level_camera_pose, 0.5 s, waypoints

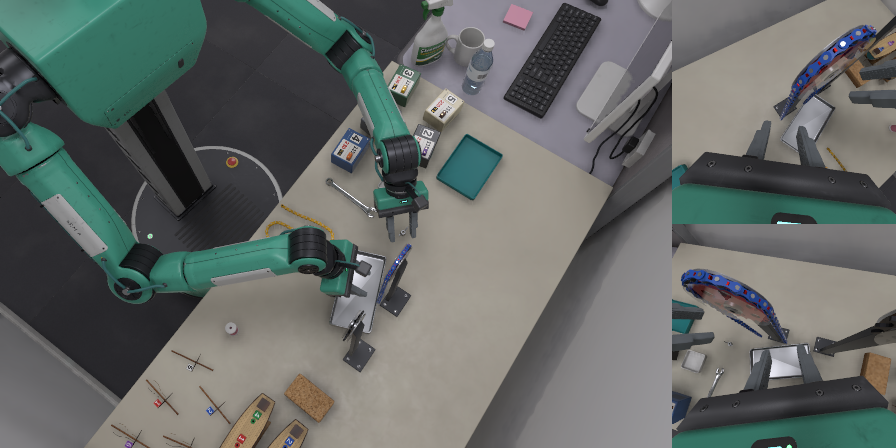R 64 1171 296, 54 84 -9, -17 1 -98, 38. L 156 1174 411, 11 84 -53, -98 0 -21, 38. Camera 1422, 0 94 35, 100 0 0
R516793324554584491483501402038 L539794353511584447402500479038

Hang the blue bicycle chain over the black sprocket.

R527799322555583491482501402038 L541799341511584447402500479038
